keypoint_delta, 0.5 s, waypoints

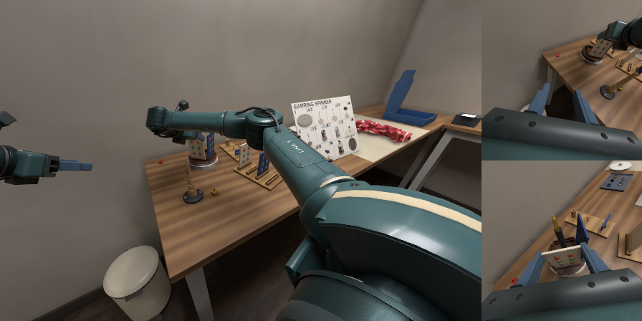R -193 265 631, 19 58 79, 97 0 -24, 69. L -438 239 378, 22 57 79, 96 0 -26, 45. Base. Head -45 31. Camera 1280, 0 51 86, 100 0 0

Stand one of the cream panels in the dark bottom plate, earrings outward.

R528499497472500488457500522 L500500500 B500500500 E501500
